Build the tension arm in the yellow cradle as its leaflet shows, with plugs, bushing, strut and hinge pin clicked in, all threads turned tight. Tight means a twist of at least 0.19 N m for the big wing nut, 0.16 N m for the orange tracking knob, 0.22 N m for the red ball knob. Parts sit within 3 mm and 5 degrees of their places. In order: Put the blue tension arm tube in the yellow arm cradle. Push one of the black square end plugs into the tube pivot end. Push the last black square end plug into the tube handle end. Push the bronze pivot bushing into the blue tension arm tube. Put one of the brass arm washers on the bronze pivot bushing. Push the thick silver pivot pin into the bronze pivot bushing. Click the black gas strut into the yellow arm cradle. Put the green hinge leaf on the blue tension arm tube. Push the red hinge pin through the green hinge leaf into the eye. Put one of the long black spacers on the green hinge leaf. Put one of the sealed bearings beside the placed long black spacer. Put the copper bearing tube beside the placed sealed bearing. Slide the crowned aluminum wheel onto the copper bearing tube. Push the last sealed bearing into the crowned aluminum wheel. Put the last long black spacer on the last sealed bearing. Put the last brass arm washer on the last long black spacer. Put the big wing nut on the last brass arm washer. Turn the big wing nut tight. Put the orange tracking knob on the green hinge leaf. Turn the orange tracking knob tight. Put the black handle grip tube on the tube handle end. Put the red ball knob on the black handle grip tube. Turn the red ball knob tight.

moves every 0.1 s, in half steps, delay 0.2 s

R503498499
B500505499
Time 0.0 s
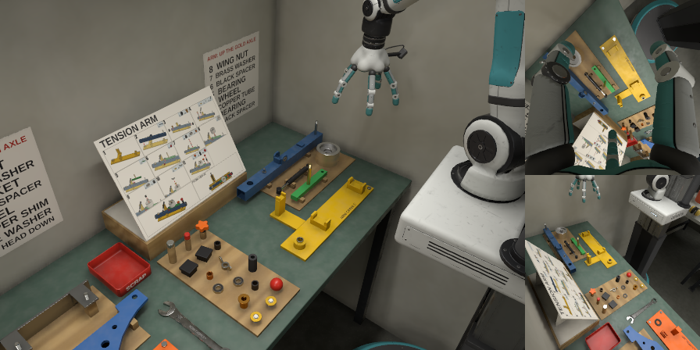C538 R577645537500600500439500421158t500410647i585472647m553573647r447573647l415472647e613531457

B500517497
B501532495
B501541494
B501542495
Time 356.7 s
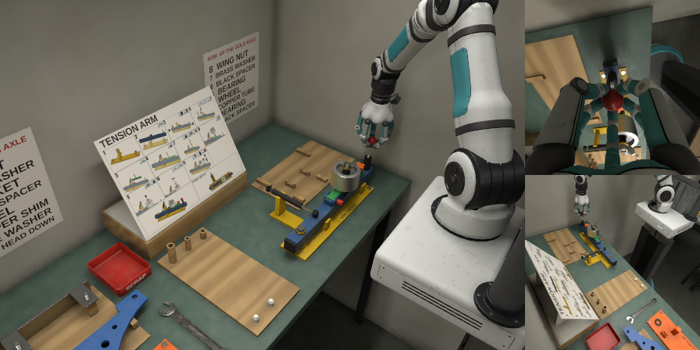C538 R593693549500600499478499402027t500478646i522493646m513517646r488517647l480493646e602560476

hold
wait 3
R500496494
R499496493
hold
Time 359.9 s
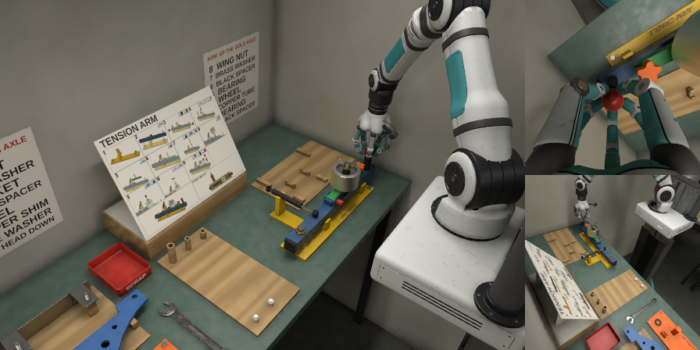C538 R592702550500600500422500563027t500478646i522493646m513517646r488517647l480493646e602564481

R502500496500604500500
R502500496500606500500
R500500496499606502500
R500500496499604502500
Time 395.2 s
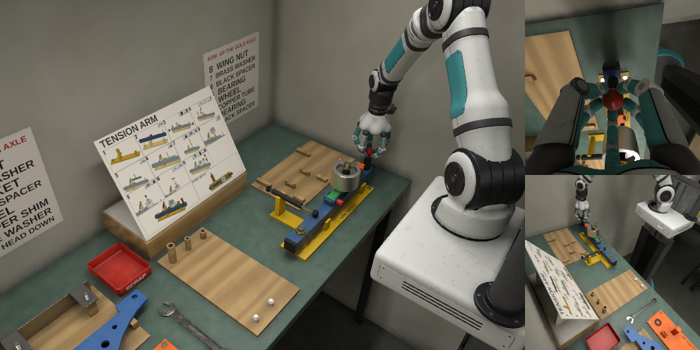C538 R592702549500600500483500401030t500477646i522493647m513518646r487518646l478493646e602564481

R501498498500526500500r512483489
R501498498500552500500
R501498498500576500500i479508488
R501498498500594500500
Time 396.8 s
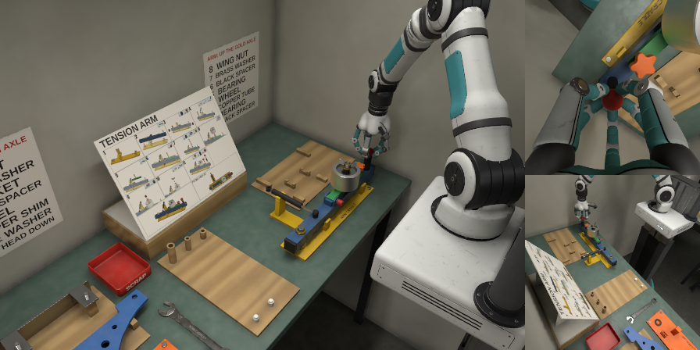C538 R592703549500600500442500581028t500478645i521493646m512518646r487518646l479493646e602565481

R499496497502604501500i472510482m485476482l525510483
R500496496502604501500
R499496497500602500500
R499496497500602500500
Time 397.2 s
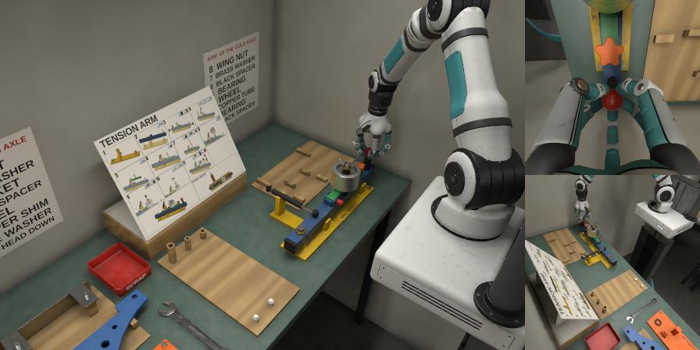C538 R592703549500600500518500598028t500478645i521493646m513518646r487518646l479493645e602564481

R501496498500604500500
R501496498500604500500
R501496498500604500500
R499496497502604501500
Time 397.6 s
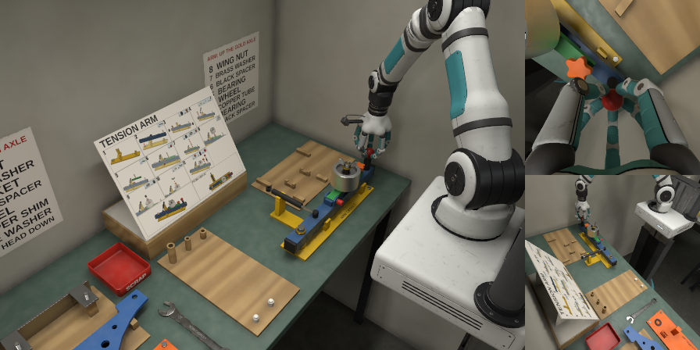C538 R592703549500600500582500557028t500478645i521493646m513517646r488518646l479494645e602565481

R499496497502602501500i473511482
R501496498500590500500
R501496498500574500500
R501496498500546500500i473513482m482478482r513475483l525507484
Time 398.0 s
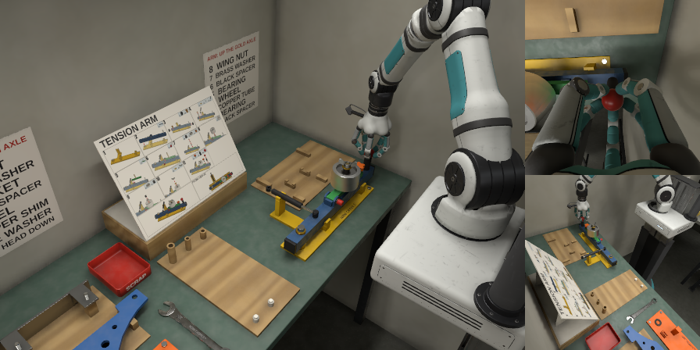C538 R592703549500600500598500481028t500478645i521492646m514517646r488518646l479494645e602565481

Rm480479483r512474483l525505485
R501496498500504500500
hold
Ri473515482m478479482r510473483l525503485
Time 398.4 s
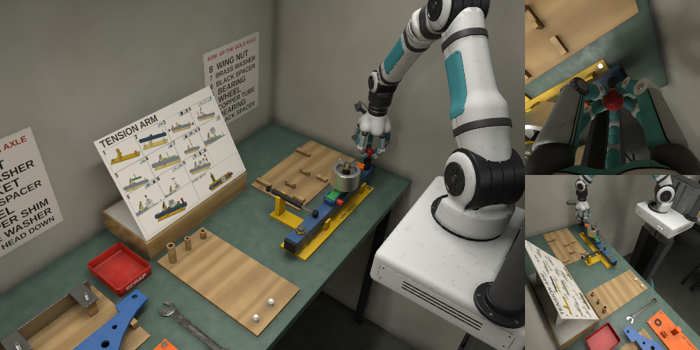C538 R592703549500600500586500448028t500478645i521491646m516516646r491519645l479496645e602565481

hold
Rt500516491i476513484m482481485r510477485l521503487
Rt500507497i490506495m492492495r504490495l510502496
R501496498499504502500t500499500i500499500m501500500r501500500l500501500
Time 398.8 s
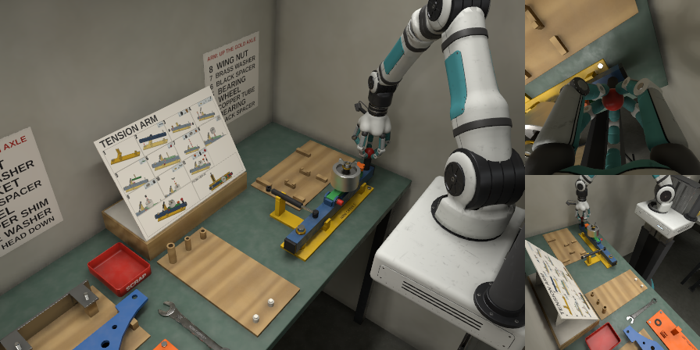C538 R592703549500600500586500448028t500478645i522492646m515516646r490519645l480495645e601565481

Rr500501500l499500500
Ri500500499m500500499
Rt500500499i500500499m500500499r499500499l500499499
R501498498t500498499i502500499m501501499r499501499l499499499
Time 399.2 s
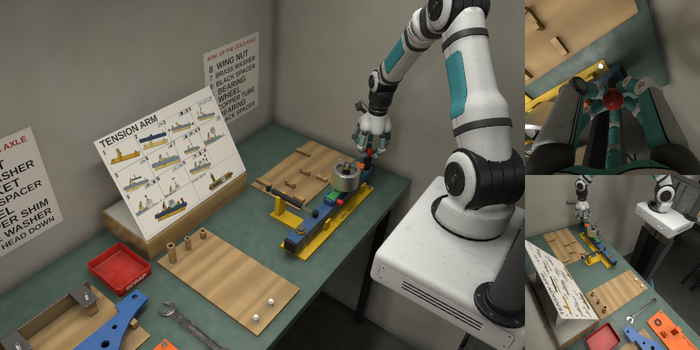C538 R592702549500600500585500447033t500476646i523490647m517518646r490522646l477496646e602564481

Rt500493500i506499500m503506500r495504500l494497500
Rt500489500i510498500m504510500r490508500l490495500
Rt500488501i511498501m505511501r490509501l488494501
Rt500493501m503508501r493506501
R502488496
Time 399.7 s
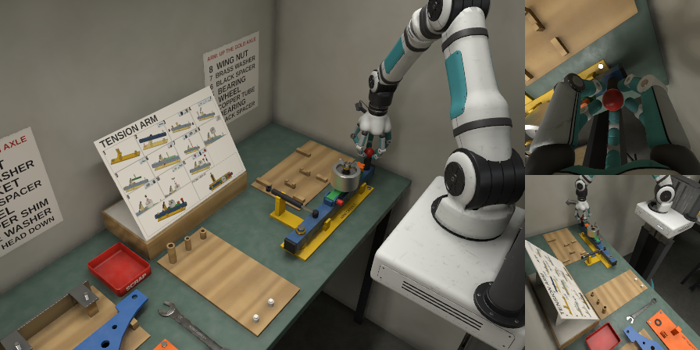C538 R592702549500600500585500447044t500469646i528489646m519523646r485525646l472493645e602565481

R502472496
R502452496
R502434496
R503424484
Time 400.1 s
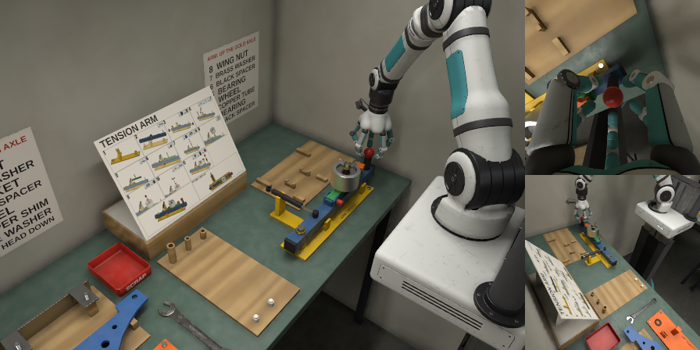C538 R592700549500600500585500447060t500462646i536488647m522530647r478531647l464489646e602563480

R501424466
R499430450
R500438437
R501448435
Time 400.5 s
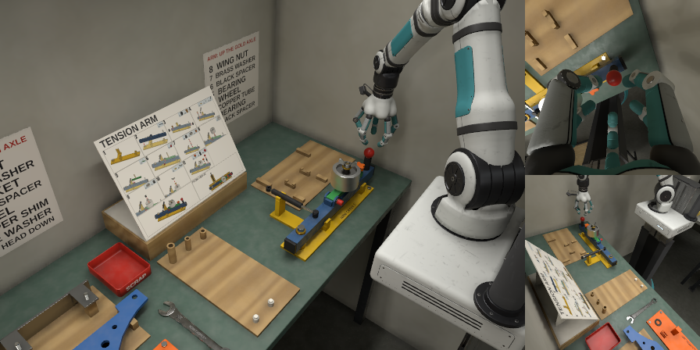C538 R593684546499600500585500447060t500462647i536488647m522530647r478531647l464489646e603555469

R502458442
R503470458
R501480472
R501488483
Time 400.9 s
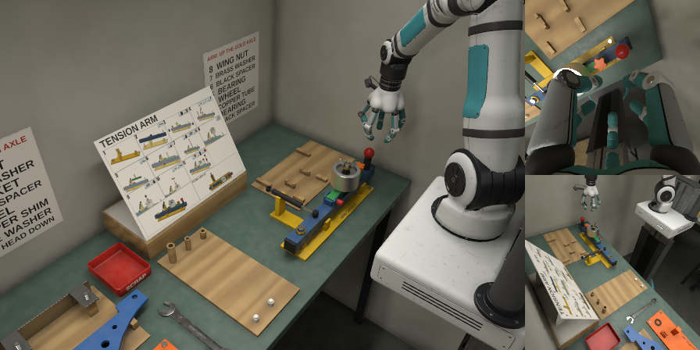C538 R592673532500600500585501447060t500462647i536488647m522530647r478531647l464489646e605546454

R500494494500500500500
hold
hold
hold
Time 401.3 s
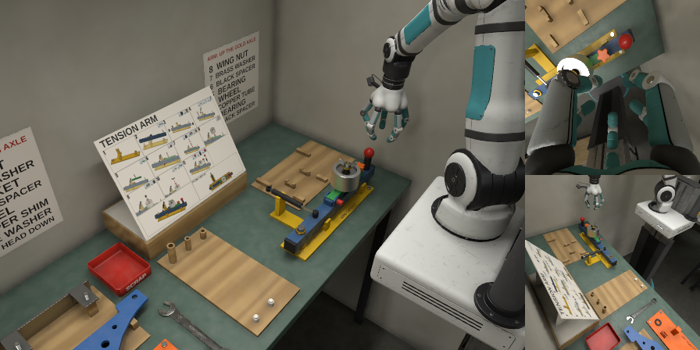C538 R592670528500600500585500447060t500462647i536488647m522530647r478531647l464489646e605544450

hold
hold
hold
hold
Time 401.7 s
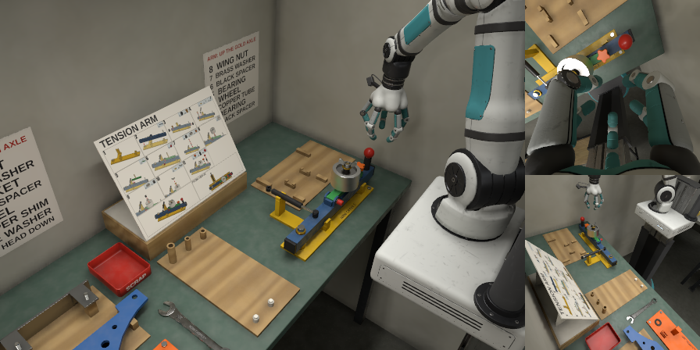C538 R592670529500600500585500447060t500462647i536488647m522530647r478531647l464489646e605544450

hold
hold
hold
hold
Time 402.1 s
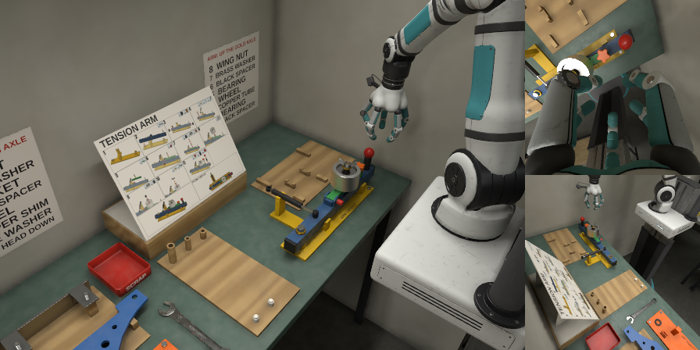C538 R592670529500600500585500447060t500462647i536488647m522530647r478531647l464489646e605544450

done
